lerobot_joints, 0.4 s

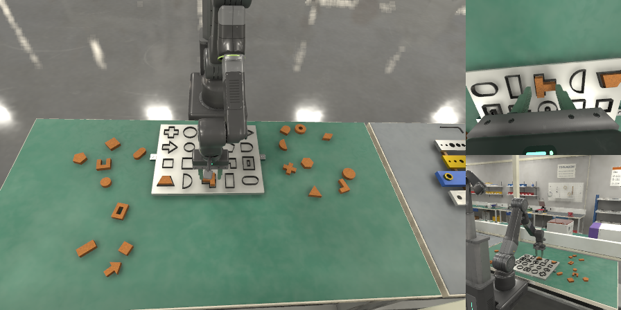R joints -3 36 96 0 48 4, 509 -38 56, 0 0 -100, -1 -100 0, 49. Torso joints 421. Base. Camera 1004 -47 853, -59 9 -80, 6 100 7
{"j1.pos": -3.5, "j2.pos": 36.0, "j3.pos": 96.1, "j4.pos": -0.1, "j5.pos": 48.1, "j6.pos": 3.9, "grip.pos": 45, "t1.pos": 421.5, "forward.pos": 0.0, "left.pos": 0.0, "turn_left.pos": 0.0}

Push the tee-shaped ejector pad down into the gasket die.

{"j1.pos": -3.6, "j2.pos": 36.0, "j3.pos": 96.1, "j4.pos": -0.1, "j5.pos": 48.1, "j6.pos": 4.0, "grip.pos": 11, "t1.pos": 421.5, "forward.pos": 0.0, "left.pos": 0.0, "turn_left.pos": 0.0}
